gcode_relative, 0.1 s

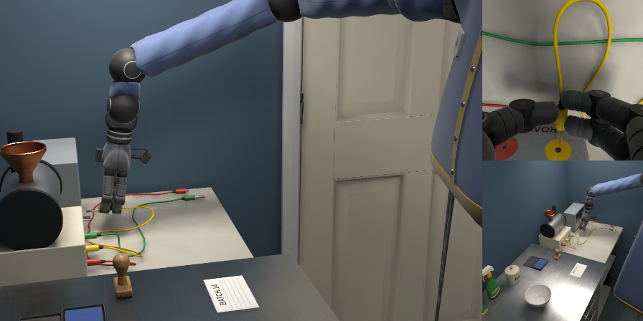R 852 -540 49, 18 5 -98, -26 97 0, 3, tips 0 -15 159, 15 8 160, -15 13 161. Base. Camera 486 1128 710, 2 -95 -31, -100 -2 -1

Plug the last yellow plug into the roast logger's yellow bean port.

G91 G1 X2.0 Y0.4 Z0.0 A0.0 B0.0 C0.0 S0.0
